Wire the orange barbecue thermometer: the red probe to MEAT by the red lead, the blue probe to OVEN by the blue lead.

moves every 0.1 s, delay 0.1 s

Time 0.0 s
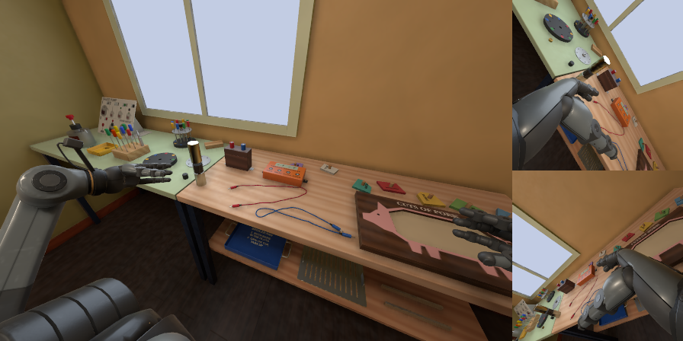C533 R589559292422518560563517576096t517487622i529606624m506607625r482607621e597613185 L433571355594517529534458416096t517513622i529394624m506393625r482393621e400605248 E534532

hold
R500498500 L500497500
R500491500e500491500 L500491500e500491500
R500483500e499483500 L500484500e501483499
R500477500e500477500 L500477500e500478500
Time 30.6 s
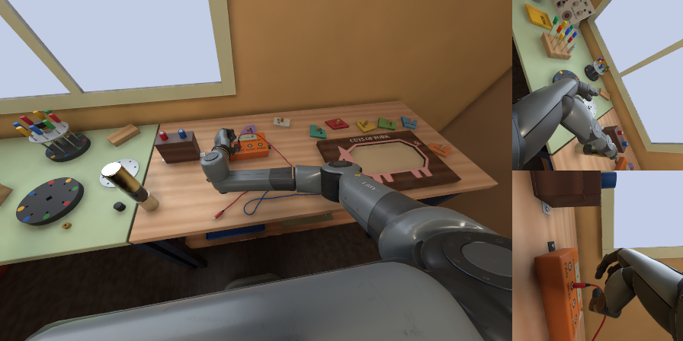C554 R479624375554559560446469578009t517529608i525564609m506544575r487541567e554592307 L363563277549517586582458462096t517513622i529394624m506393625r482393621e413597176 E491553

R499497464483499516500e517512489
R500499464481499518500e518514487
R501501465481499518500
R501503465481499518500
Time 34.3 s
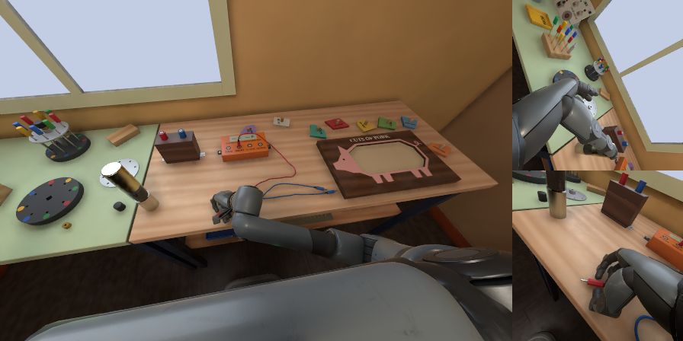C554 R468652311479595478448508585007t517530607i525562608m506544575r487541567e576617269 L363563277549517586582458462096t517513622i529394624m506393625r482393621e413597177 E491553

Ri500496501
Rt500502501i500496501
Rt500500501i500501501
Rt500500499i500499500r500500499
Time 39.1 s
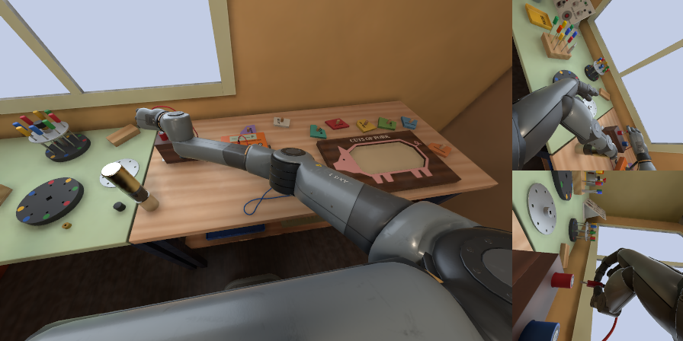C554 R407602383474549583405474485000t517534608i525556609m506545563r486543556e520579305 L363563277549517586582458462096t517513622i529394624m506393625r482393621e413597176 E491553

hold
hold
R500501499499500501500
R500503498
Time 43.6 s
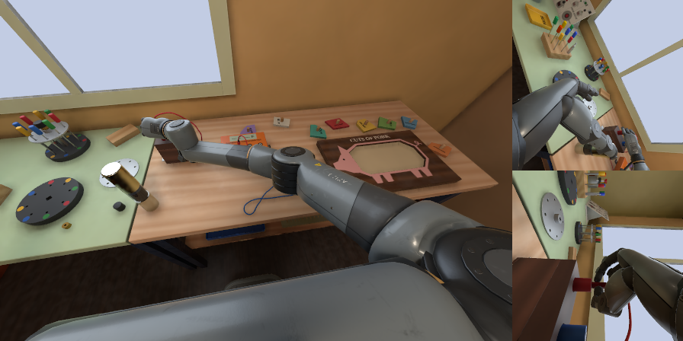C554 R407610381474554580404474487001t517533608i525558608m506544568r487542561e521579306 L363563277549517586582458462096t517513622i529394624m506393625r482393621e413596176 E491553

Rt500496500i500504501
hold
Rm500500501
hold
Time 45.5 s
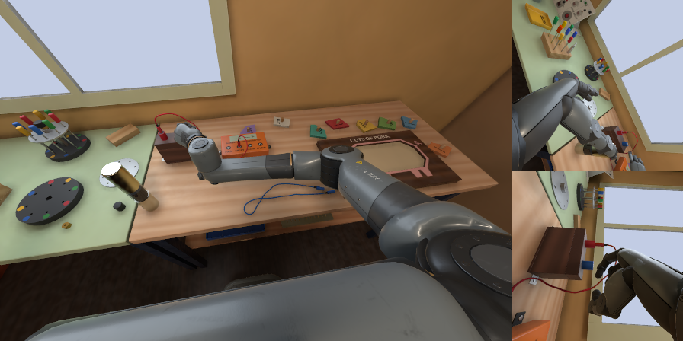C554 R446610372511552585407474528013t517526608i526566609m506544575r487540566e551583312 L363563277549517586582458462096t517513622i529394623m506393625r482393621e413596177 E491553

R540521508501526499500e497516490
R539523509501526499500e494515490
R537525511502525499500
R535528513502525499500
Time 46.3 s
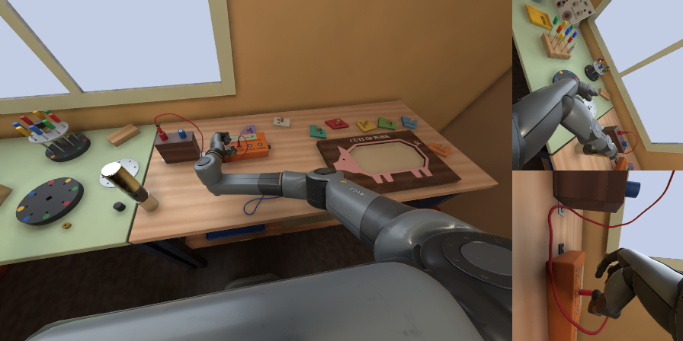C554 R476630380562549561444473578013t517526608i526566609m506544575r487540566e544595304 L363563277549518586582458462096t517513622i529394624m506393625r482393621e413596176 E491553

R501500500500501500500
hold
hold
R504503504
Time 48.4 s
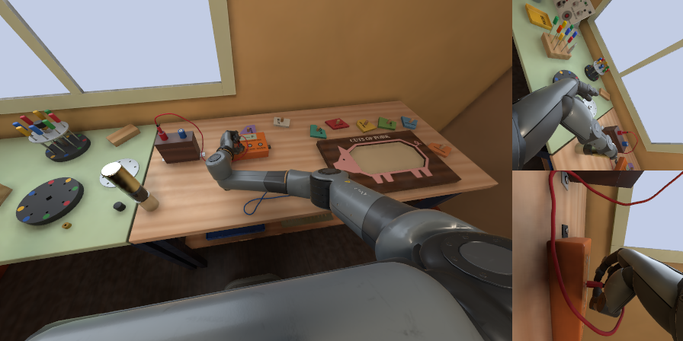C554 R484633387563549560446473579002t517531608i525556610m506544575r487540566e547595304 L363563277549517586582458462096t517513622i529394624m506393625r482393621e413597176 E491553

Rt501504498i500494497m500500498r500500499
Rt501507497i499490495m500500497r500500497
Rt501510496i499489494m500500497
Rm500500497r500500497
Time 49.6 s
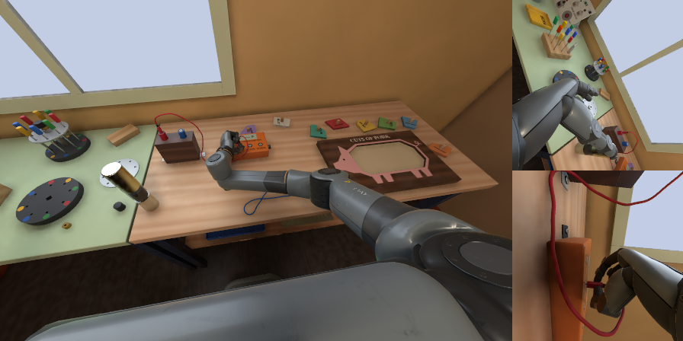C554 R484633387563549560446473579000t517533607i525555609m506544566r487540558e547595304 L363563277549518586582458462096t517513622i529394623m506393625r482393621e413597176 E491553

R501488499m500501498r500501499e502494505
R500486499
R500489499
R500494500t502507497i499493496r500501499
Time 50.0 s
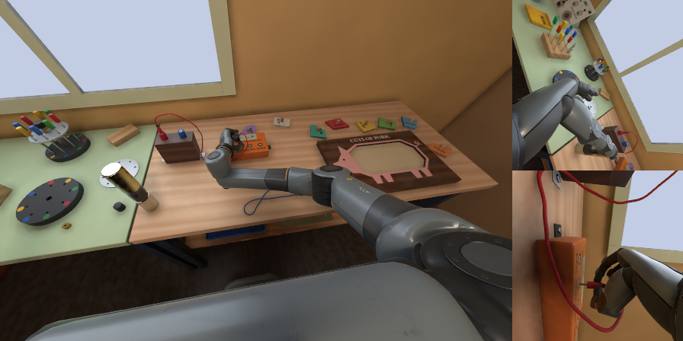C554 R483630387563549560446473579000t516533607i525554609m506545563r487542557e548594305 L363563277549518586582458462096t517513622i529394623m506393625r482393621e413597176 E491553

R500498500t502504498i500495497
hold
Rt502505498
hold
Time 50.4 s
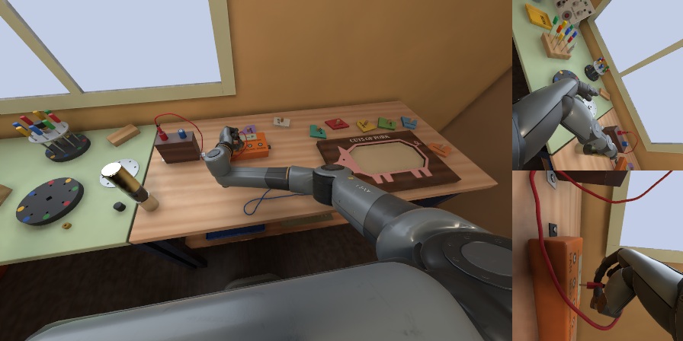C554 R484628387563549560446473579001t517532608i525554609m506545563r486543556e549593306 L363563277549518586582458462096t517513622i529394623m506393625r482393621e413597176 E491553

R500502501
R498505503
R498507503
R499506501
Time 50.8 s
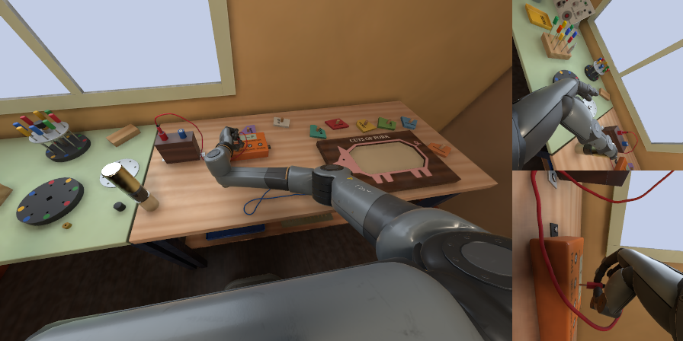C554 R483629387563549560446473579001t517532608i525554609m506545563r486543556e548594306 L363563277549517586582458462096t517513622i529394623m506393625r482393621e413597177 E491553

R501506499
R501506498
R500505498
R500503499
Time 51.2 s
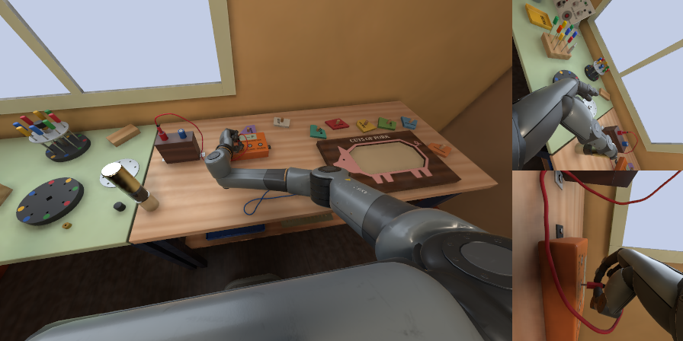C554 R483632387563549560446473579001t517532608i525554609m506545563r486543556e547594305 L363563277549517586582458462096t517513622i529394624m506393625r482393621e413597177 E491553

hold
hold
R501501500
R501505500499500501500t502508497i499494497
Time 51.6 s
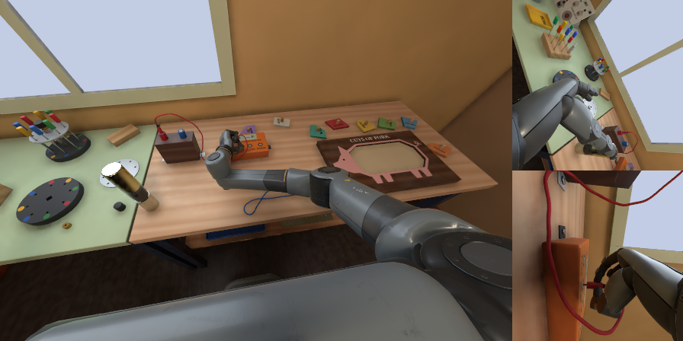C554 R483632387563549560446473579001t517532608i525554609m506545563r486543556e547595305 L363563277549517586582458462096t517513622i529394624m506393625r482393621e413597177 E491553

R500508501498500502500i499493496
R501510500498500502500t502510496i499491495
R503512499498500502500t503511495i499490494
R503513500t504513494i499488492
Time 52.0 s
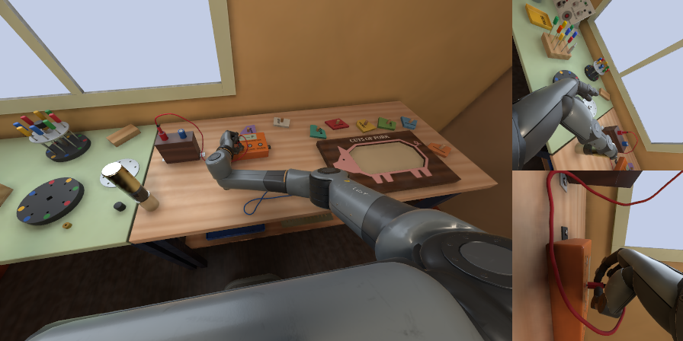C554 R483635387562551559446473580000t516533607i525554609m506545563r486543556e547595305 L363563277549517586582458462096t517513622i529394623m506393625r482393621e413597177 E491553

R503513499t505513494i499486491
R503511499t506514494i499485490
Rt505515493i498483489
hold
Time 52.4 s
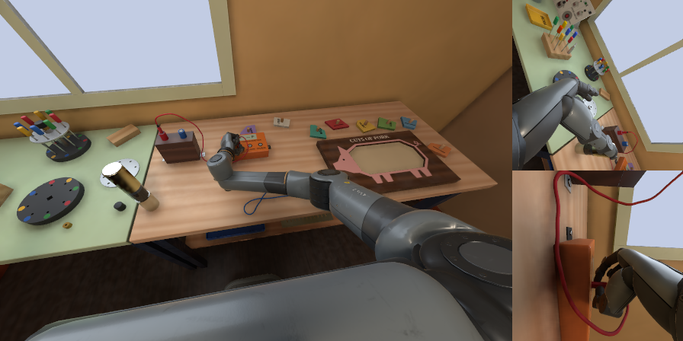C554 R483637387562552559447472580000t514535606i525555609m506545563r486543556e547596304 L363563277549517586582458462096t517513622i529394624m506393625r482393621e413597177 E491553

hold
R502504501
R501500502
R500497502
R500496502
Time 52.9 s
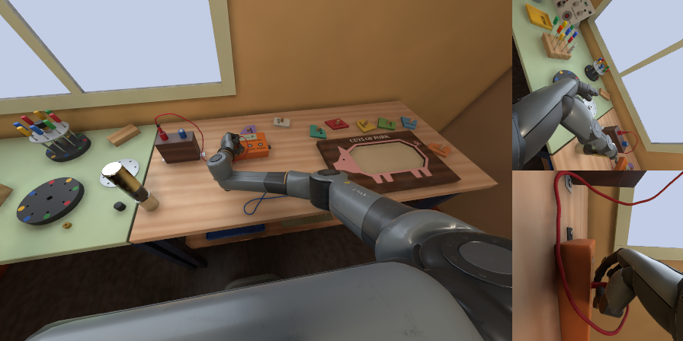C554 R483637387562553559447473580000t514535606i525555610m506545563r486543556e547596304 L363563277549517586582458462096t517513622i529394624m506393625r482393621e413597177 E491553

hold
R500497501t506516492i499483488
hold
hold
Re501491507
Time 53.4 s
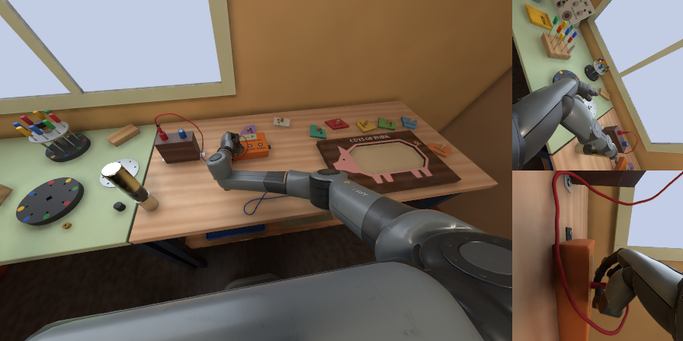C554 R483636387562552559446474580000t514534607i525554610m506545563r486543556e547596304 L363563277549517586582458462096t517513622i529394623m506393625r482393621e413597176 E491553

Re501480516
Re500472520
R500498500e497468520
Re494466518
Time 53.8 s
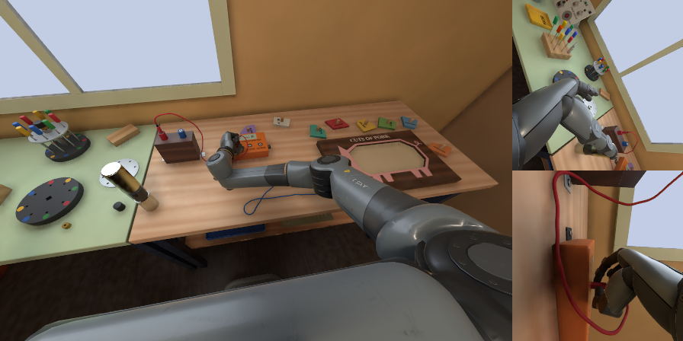C554 R483636387562552559446473580000t514534607i525554610m506545563r486543556e547589309 L363563277549517586582458462096t517513622i529394623m506393625r482393621e413596176 E491553

Re491466515
Re488465513
R500499500499501500500e484465511
R501499500e483466508
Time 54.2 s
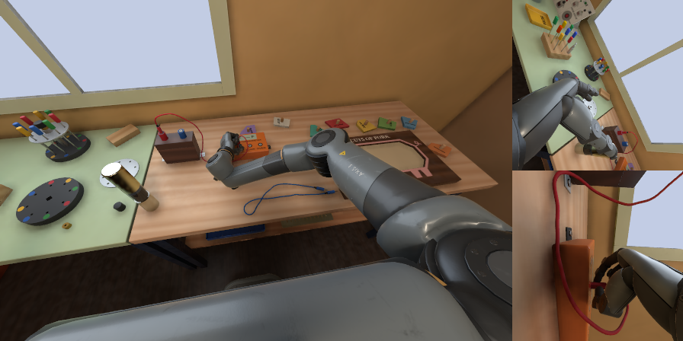C554 R483636387562552559446473580000t514534607i525554610m506545563r486543556e543574315 L363563277549518586582458462096t517513622i529394623m506393625r482393621e413596176 E491553

R501499500499500500500e482465505
Re478465502
Rt505516492e475469499
R502500500t502508497i499492495e482480498
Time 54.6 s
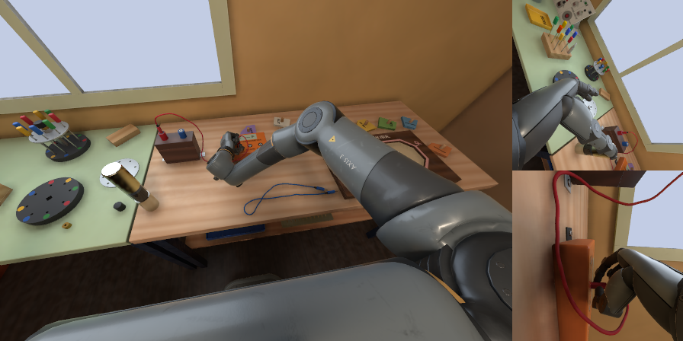C554 R483635387562552559446473580000t514534607i525554610m506545563r486543556e535560318 L363563277549517586582458462096t517513622i529394624m506393625r482393621e413596176 E491553

R502501501t500499500i500499500e494494499
Ri500501500e501501500
Rt500498500i500502500
Rt500498500i500502500
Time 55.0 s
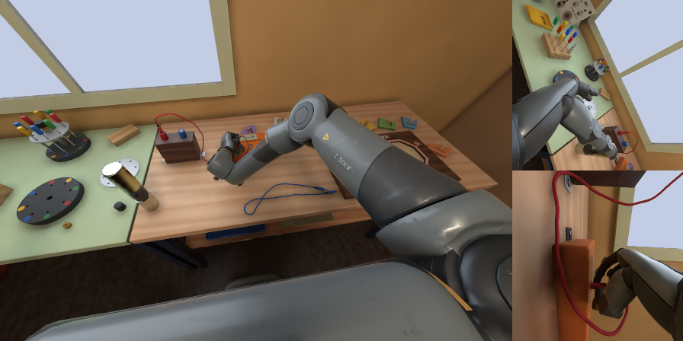C554 R483636387562553559447473580002t514532607i525555610m506545563r486543556e531555317 L363563277549517586582458462096t517513622i529394623m506393625r482393621e413597177 E491553

R501502500t500497500i500503500
R495498493t502491501i501512499m500499505r500499504
R487494483t503487500i502517498m500500506r500497507
R477487469t503487502i502517499m500500506r500498509
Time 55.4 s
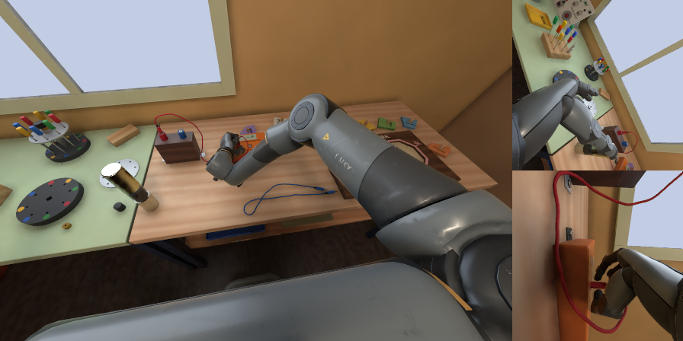C554 R482635386562553558447474580012t515525608i525564610m506544566r487542558e530555317 L363563277549518586582458462096t517513622i529394624m506393625r482393621e413597176 E491553

R467481455t502492500i501510500m500500506
R463477447t501497500m500500505e478490493
R464477444498501501500t500500499i500501500m500499504e480489492
R467476442497501503500r500500501e483488492
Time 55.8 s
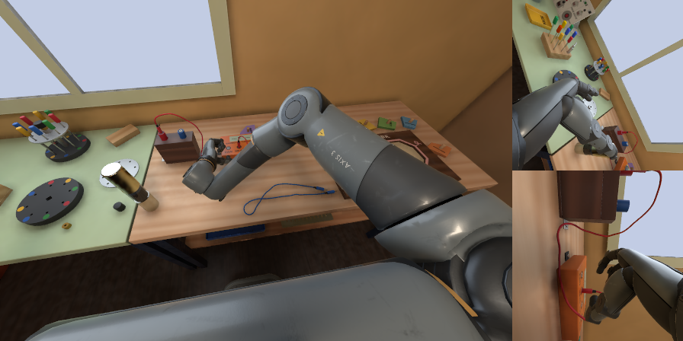C554 R468627366561553558446474580028t517516608i527577609m506544573r487540566e525551315 L363563277549517586582458462096t517513622i529394624m506393625r482393621e413596176 E491553

R472476440496500504500m500500501e484490492 Le500499500
R478479438496500504500e486494494
R485481435496501505500e488498494
R492485433496501505500e488496493
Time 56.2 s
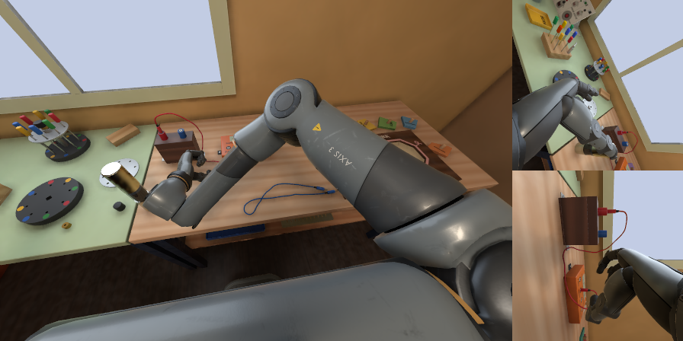C554 R456617340558560555448475582028t517516608i527577609m506544575r487540566e518547312 L363562277549517586582458462096t517513622i529394623m506393625r482393621e413596176 E491553

R499489432495500504500e481483488 Le500499500
R504494440496500503500e479475485
R506497453497501503500e481479485
R504499472e490491492
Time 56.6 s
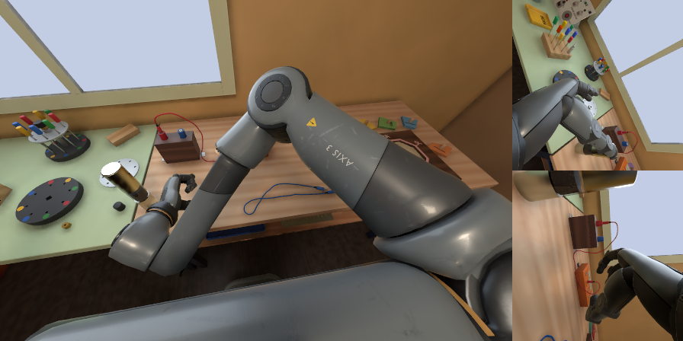C554 R456613313553567552449476583028t517516608i527577609m506544575r487540566e511540308 L363562277549517586582458462096t517513622i529394623m506393625r482393621e413596177 E491553

R502500490e496498497
R501501499
hold
R500500500499500500500
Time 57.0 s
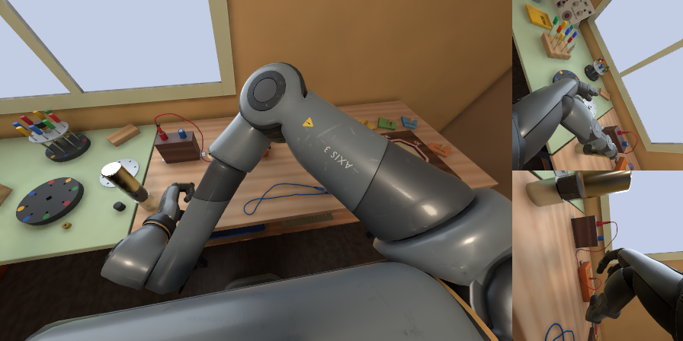C554 R457614307553568551450477584028t517516608i527577609m506544575r487540566e508539305 L363563277549518586582458462096t517513622i529394623m506393625r482393621e413596176 E491553

B500500494
B500500480
L501500501 B500500461
R502501502 B500500445
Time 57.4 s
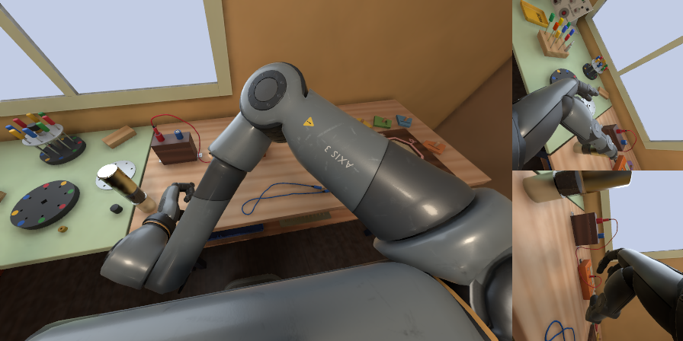C554 R457614308553568550450477584028t517516608i527577609m506544575r487540566e508539307 L363563277549517586582458462096t517513622i529394624m506393625r482393621e414596176 E491553

L502499504 B500500438
B500500440
L501500500 B500500450
B500500466
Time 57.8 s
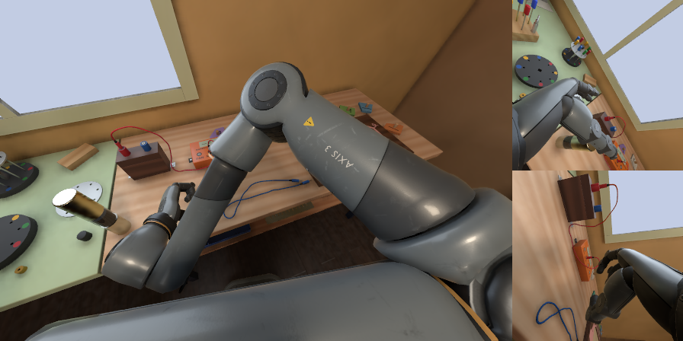C554 R457614308553569550450477584028t517516608i527577609m506544575r487540566e507538306 L363563278549518586582458462096t517513622i529394623m506393625r482393621e413596174 E491553

R499499498 L499500497 B500500485
L498500497
hold
R499500500 L500500499
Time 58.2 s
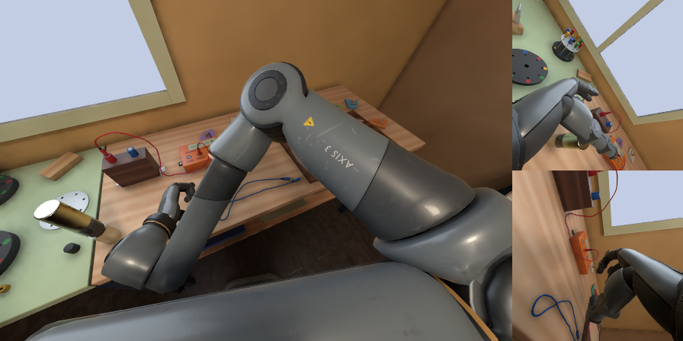C554 R457614308553569550450477584028t517516608i527577609m506544575r487540566e509539306 L363563277549518586582458462096t517513622i529394623m506393625r482393621e413596177 E491553

hold
hold
hold
hold
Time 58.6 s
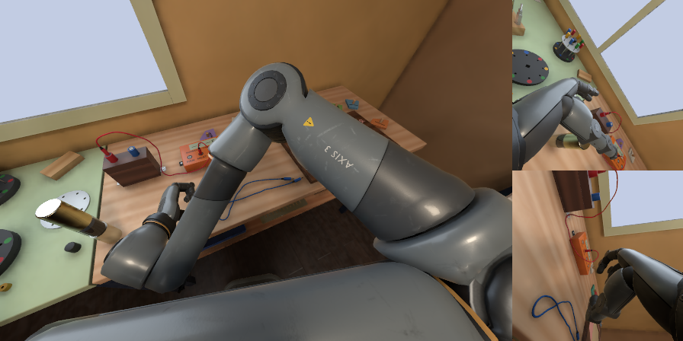C554 R457614308553569550450477584028t517516608i527577609m506544575r487540566e508539306 L363563277549518586582458462096t517513622i529394623m506393625r482393621e413596176 E491553

hold
Lm500505500r500501500
Lm500529496r502518501
Lm500553478r504547491
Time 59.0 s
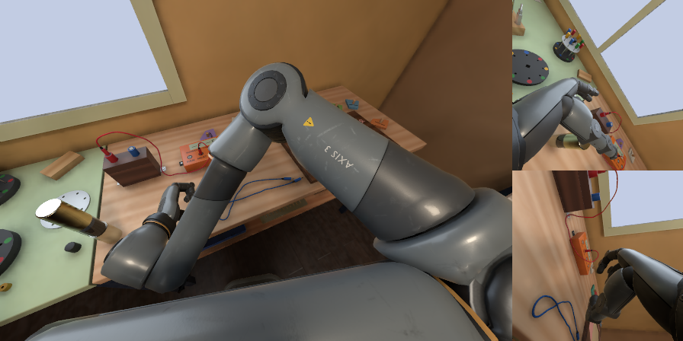C554 R457614308553569550450477584028t517516608i527577609m506544575r487540566e509539306 L363563277549517586582458462096t517513622i529394623m506397625r482394621e413596176 E491553

Li500501500m500552461r505562462
Lm500531457r503544447
hold
Lm500501490
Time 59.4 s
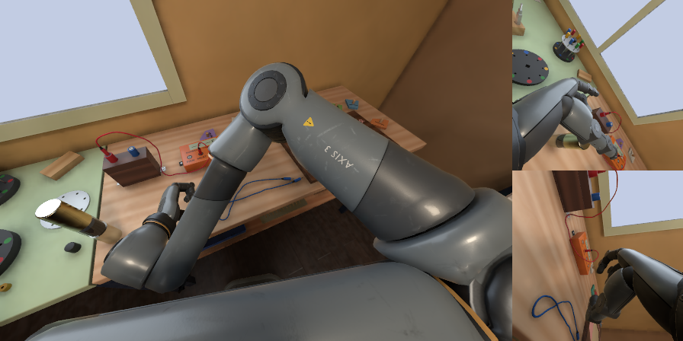C554 R457614308553569550450477584028t517516608i527577609m506544575r487540566e508539306 L363563277549517586582458462071t517513622i529395624m506455582r487460577e413596176 E491553

Lm500500497r500500495
R500499501 L502500501t500498501i499506502r500500498
R502489504500499499500e501483498 L511502505498504499500t500493502i499513502
R505477509500497497500e505462496 L524505511496509498500t500489502i499515499
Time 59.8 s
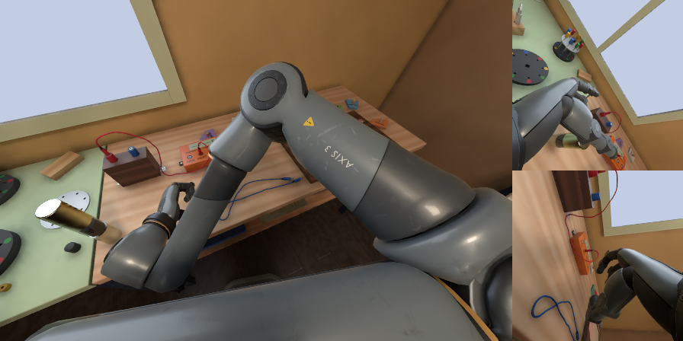C554 R457613308553568550450478584028t517516608i527577609m506544575r487540566e509539306 L364563278549518585582458461068t517512622i529399625m506456576r487460567e413596176 E491553

R518467520499495495500e521455503 L545510518493516496500t500489501i499511497
R533463530499495494500e541457512 L563514524490522494500t500489498i499509490
R547467536499495494500e554462514 L572514525490524493500t500490493i499511486
R554474537499494494500e560466510 L573513523491524493500t500489487i499511488
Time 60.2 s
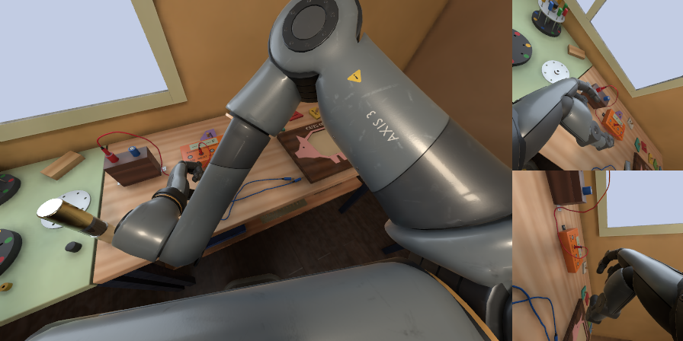C554 R467599318554565553443482580028t517516608i527577609m506544575r487540566e518522308 L386568285571522567567448447044t517497623i527417618m506456575r487460567e410595177 E491553

R556481536499494493500e562471505 L569512518491524493500t500489486i499510494
R556485535500495493500e564476500 L565510514491524493500t500490490i499510498
R557489534500495493500e565481495 L560508511492523494500t500490495i499511499
R556492533499495494500e564485489 L556507509494521496500t500490499i499505500
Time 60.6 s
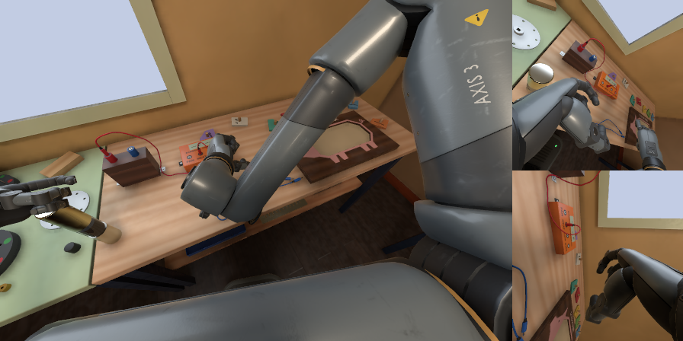C554 R491591333555560558434489575028t517516608i527577609m506544575r487540566e545508310 L416572291591521536540435436023t517483608i526431609m506456575r487460567e402592182 E491553

R544496525499496495500 L541504507496515498500i500501500
R526499514499497497500e546521503 L525502504497509499500t501496499i500505498m500501498r500500498
R515499509500497498500e560565516 L515501502498506499500t500502500i500502500m500501499r500500499
R516499511e563582512 L513501502498505499500t500499500
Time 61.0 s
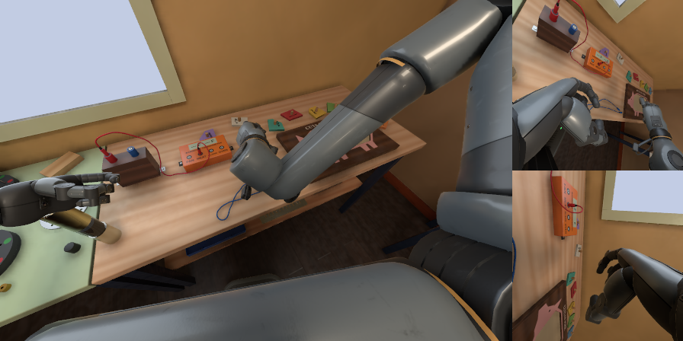C554 R506589342555558560429494570028t517516608i527577609m506544575r487540566e568508308 L432574293597519515525430433011t518474607i525437608m506456575r487460566e394590189 E491553

R521499513501500498500e552571500 L515501503498505500500t499497500r500500501
R522499512501499498500e539547490 L516501503499506500500t500496500
R525500513501498498500e538542481 L518501503499507500500t501496499i500504498m500500499r500500499
R532500517500497497500e543540470 L522501504498508500500t500499500i500499500m500500501r500500501
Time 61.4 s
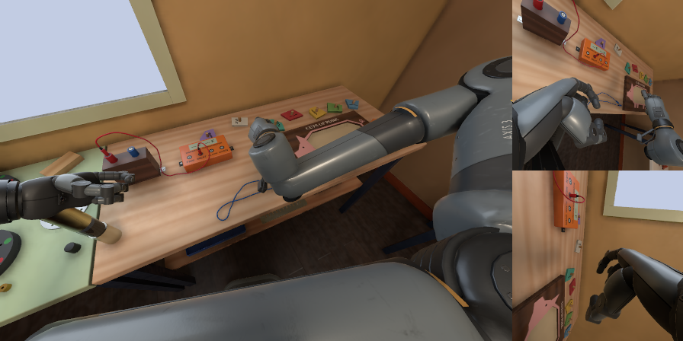C554 R515589347555556562427496569028t517516608i527577609m506544575r487540566e591536308 L438574293598519506518428433009t517472608i525437609m506457574r487460567e390589193 E491553

R539500521500497496500e543521464 L526502506497510501500i500499500r500500501
R547502526500496495500e540498458 L530503509497510502500i500498501r500500501
R555504529500495494500e535482453 L533504511497510504500
R560506531500494494500e530477450 L534504514498510505500
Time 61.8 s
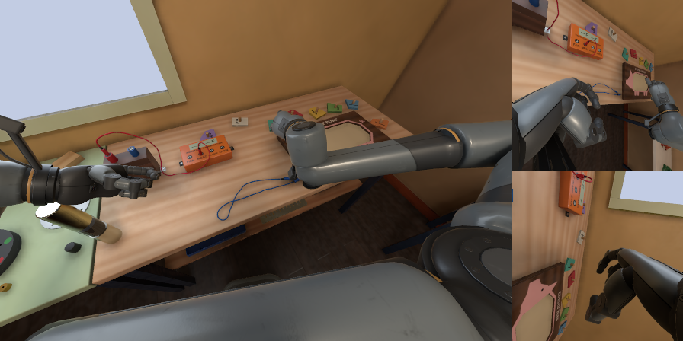C554 R534590357556553564424502565028t517516608i527577609m506544575r487540566e609545294 L450575296597521491510425434008t517471608i525436609m506457575r487460567e384585203 E491553

R560507531500494494500 L532505516498509506500
R560510530499494494500 L531507519499507507500e488484550
R560512530499494494500 L533509522500506508500e493488554
R561515530499494494500 L540511523501507510500e502498564
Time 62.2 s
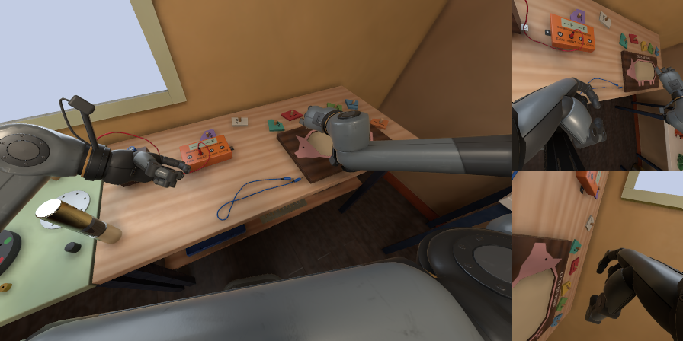C554 R560593371555548569419510558028t517516608i527577609m506544575r487540566e619536275 L465579303593530478509425435008t517472608i525436609m506457575r487460567e376578223 E491553

R561517529499493494500 L550514523503508512500e513504574
R561520527499494495500 L560517525505508514500e524504581
R560525525500494495500 L565520526507506515500e534501581
R549525519499495495500 L556518524507503512500
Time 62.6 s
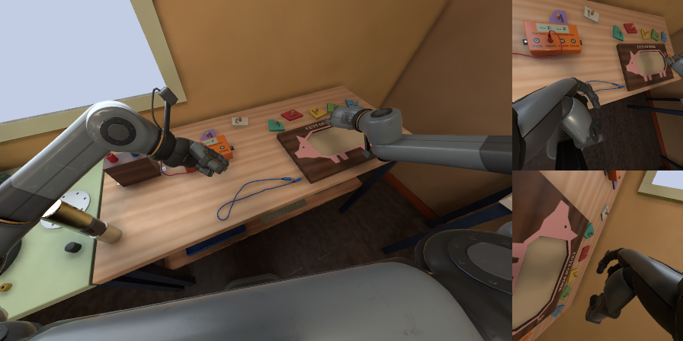C554 R587600383553543573416518551028t517516608i527577609m506544575r487540566e621534268 L487586313582548469514430430009t517472608i525436609m506457575r487460567e382578254 E491553

R533522510499496496500 L536514519506499508500
R520515505500497497500 L520510514505497504500
R514514503500498498500 L513509512504497502500
R513513504500498498500 L513509512504497502500
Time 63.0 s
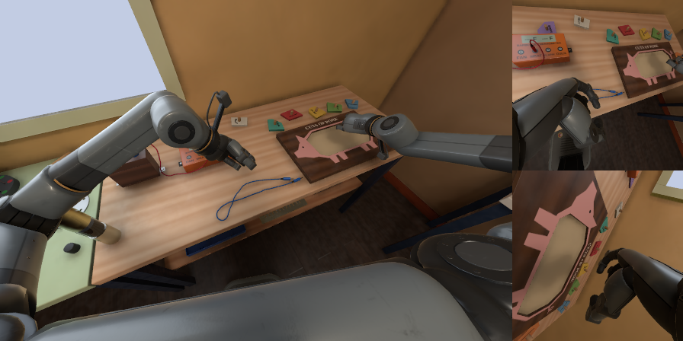C554 R600609388551541576414524546028t517516608i527577609m506544575r487540566e621538269 L501592321577559474522438425009t517472608i525436609m506457575r487460567e392577273 E491553

R516517505500497498500 L516511515504497503500
R516520503499498498500 L520518518505497504500
R514522499499499498500 L522525522507497504500
R508517498500498498500 L521528523508497504500
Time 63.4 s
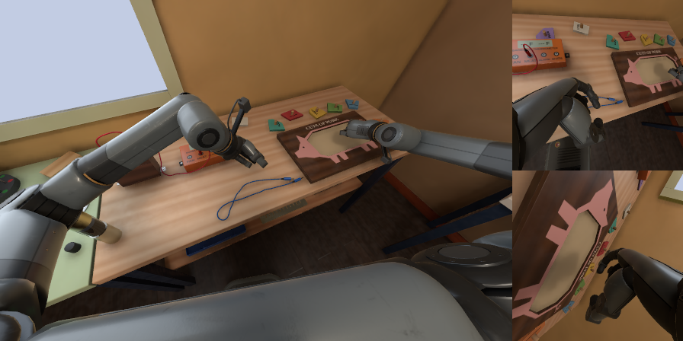C554 R606617389550540577414527543028t517516608i527577609m506544575r487540566e623547269 L508599328575564481528444422009t517472608i525436609m506457575r487460567e399578279 E491553

R506512496 L522538525511498505500
R503503498 L525551528515500506500
L527561526518504507500e527520505
L525567520519507507500
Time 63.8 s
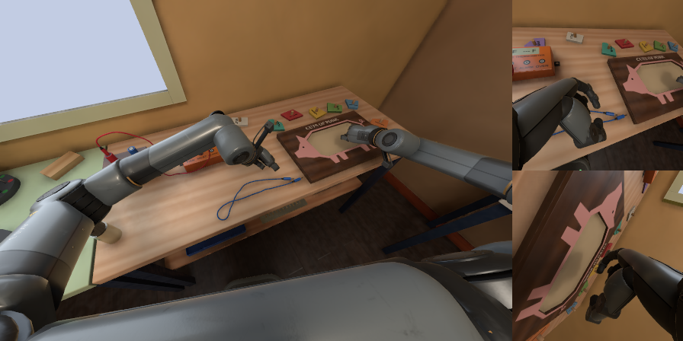C554 R609621389550539577413528541028t517516608i527577609m506544575r487540566e624558265 L519618340569572494531462413009t517472608i525436609m506457575r487460567e409582286 E491553

L518558512516509505500
L509542504512509503500
R498499500 L502523500507506501500
hold
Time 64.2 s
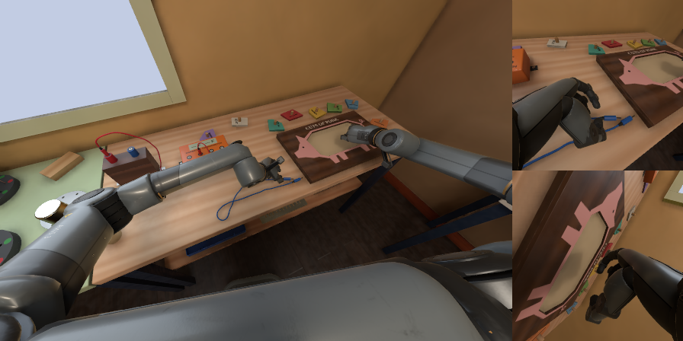C554 R609621388550539577413528541028t517516608i527577609m506544575r487540566e624558265 L525640345564577500521483404009t517472608i525436609m506457575r487460567e417589285 E491553

L499501500
hold
R501500500 L501500500
R501499499
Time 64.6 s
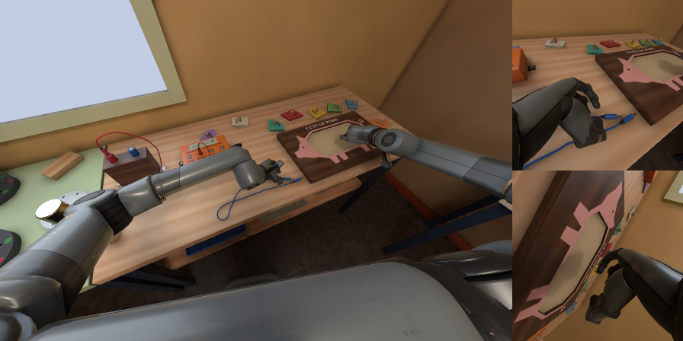C554 R609621389550539577413528541028t517516608i527577609m506544575r487540566e624558265 L525641345564576501520484404009t517472608i525436609m506457575r487460567e417590284 E491553

Lt500504500i500495500
Lt500510500i501490500
Lt500514503i501485502
Lt500514509i501483510
